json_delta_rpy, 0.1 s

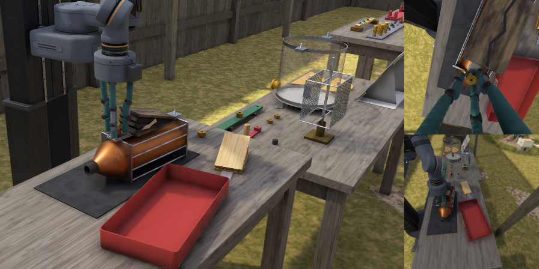R 382 -286 144, 0 0 -100, 61 79 0, 35. Base. Camera 994 -1246 638, -33 85 -40, 92 39 6

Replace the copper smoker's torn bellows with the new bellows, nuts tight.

{"arm": {"rotation": {"roll": 0.1, "pitch": 0.0, "yaw": -12.7}}}
